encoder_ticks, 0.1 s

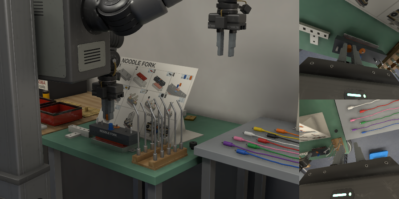R joints 138 53 -130 117 -78 24 -23, 440 -401 351, -1 0 -100, -17 -99 0, 28. L joints 91 -3 -117 110 -64 -8 18, 378 19 96, 0 0 -100, -5 -100 0, 13. Torso joints 828. Base. Camera -895 -918 549, 83 50 -24, 51 -86 0
3615,2650,564,3383,1161,2321,1784,28,3083,2019,717,3302,1317,1958,2250,13,828,0,0,2048

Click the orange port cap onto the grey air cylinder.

3615,2648,566,3383,1161,2323,1787,28,3085,1953,727,3273,1318,1971,2226,7,828,0,0,2048
